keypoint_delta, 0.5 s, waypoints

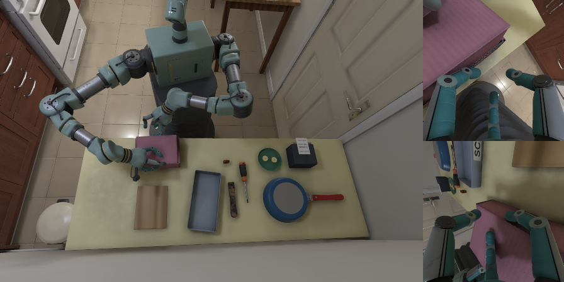R -141 995 321, 74 66 8, -63 65 42, 48, tips 0 -34 147, 27 18 146, -29 8 145. L -191 1007 496, -52 82 -25, -85 -52 9, 52, tips 0 34 146, 30 -17 147, -30 -17 147. Base. Camera 1079, 9 91 40, 99 -10 0

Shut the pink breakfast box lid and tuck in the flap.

R498507504509490498489511500i502499500m496527503 L500499500496498500504502499t500500500i503499500m500500500 B500500500
